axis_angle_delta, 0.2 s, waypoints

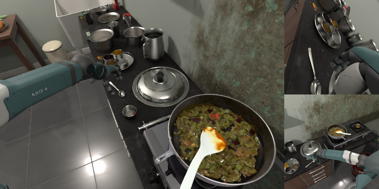R 117 714 65, 22 7 -97, -21 98 3, 80, tips 15 -1 124, 21 94 125, 4 94 125. Camera 482 286 589, -32 58 -74, 92 38 -10

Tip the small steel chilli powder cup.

position: 1.7 -2.3 0.8; rotation: 0.13 -0.73 0.68 8.9; gripper: 8.0; thumb: 0.0 0.1 0.0; index: 0.0 0.0 0.0; middle: 0.0 0.0 0.0
